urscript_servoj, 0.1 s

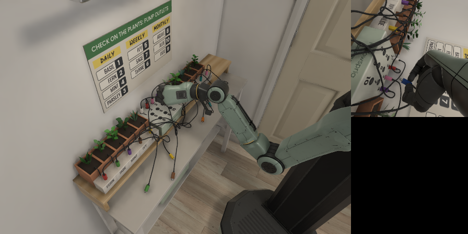R joints 69 17 116 16 -62 -82, 344 -617 240, -6 -90 -42, 99 -10 8, 0, tips 22 41 129, 25 67 131, 8 53 81, -13 50 73. Torso joints 580. Base. Camera 733 48 884, -39 -57 -72, -83 56 0
servoj([1.2096, 0.3051, 2.0245, 0.2728, -1.0754, -1.4364])
rq_move(255)
set_thumb([0.022, 0.041, 0.129])
set_index([0.025, 0.067, 0.131])
set_middle([0.008, 0.053, 0.081])
set_ring([-0.013, 0.050, 0.073])
set_torso([0.580])
set_base([0.000, 0.000, 0.0000])

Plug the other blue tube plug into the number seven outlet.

servoj([1.2164, 0.2189, 1.9208, 0.3830, -0.7808, -1.6896])
set_thumb([0.023, 0.053, 0.123])
set_index([0.027, 0.056, 0.124])
set_middle([0.008, 0.053, 0.080])
set_ring([-0.013, 0.050, 0.072])
set_base([0.000, 0.000, -0.0001])
